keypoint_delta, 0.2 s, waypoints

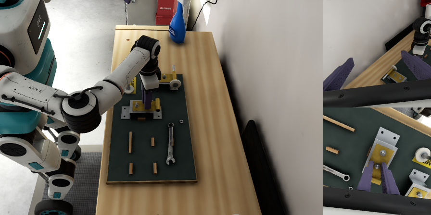R -14 790 700, 0 100 0, -29 0 96, 20. L -54 491 983, 80 34 -50, -57 15 -81, 128. Base. Camera 1747, 4 76 65, 100 -5 0

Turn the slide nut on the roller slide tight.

R500500500497500512504500487 L500500500 B500500500
